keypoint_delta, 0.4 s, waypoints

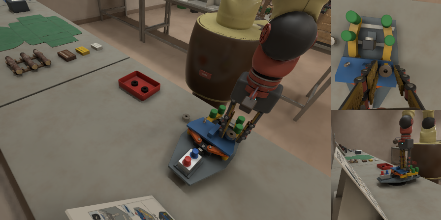R 227 385 315, 0 100 0, 83 0 -56, 36. Base. Camera 504, 6 70 71, 100 -8 0

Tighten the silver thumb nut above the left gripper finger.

R500501500511500484487500518 B500500500
